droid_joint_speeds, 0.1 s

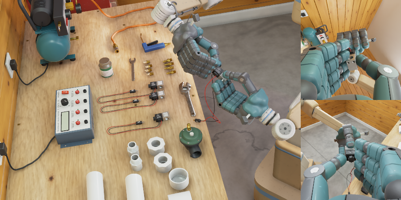R joints 26 48 86 -74 88 -163, 550 -261 1210, 15 87 -48, 99 -10 13, 19, tips 0 -25 181, 43 20 183, 14 20 183, -14 20 183, -43 20 183. L joints 47 -9 26 118 -84 49, 564 -193 1171, -3 -90 43, -24 42 87, 12, tips 0 24 179, 43 -14 183, 14 -14 183, -14 -14 183, -43 -14 183. Torso joints 689. Camera 1690 514 2359, -52 -51 -69, -61 78 -11

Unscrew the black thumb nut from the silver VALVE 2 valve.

[-0.01, -0.01, 0.01, -0.01, -0.01, 0.00, 0.89, 0.000, 0.000, 0.000, 0.000, 0.000, 0.000, 0.000, 0.000, 0.000, 0.000, 0.000, 0.000, 0.000, 0.000, 0.000, 0.00, 0.00, 0.00, 0.00, 0.00, 0.00, 1.00, 0.000, 0.000, 0.000, 0.000, 0.000, 0.000, 0.000, 0.000, 0.000, 0.000, 0.000, 0.000, 0.000, 0.000, 0.000, 0.000]
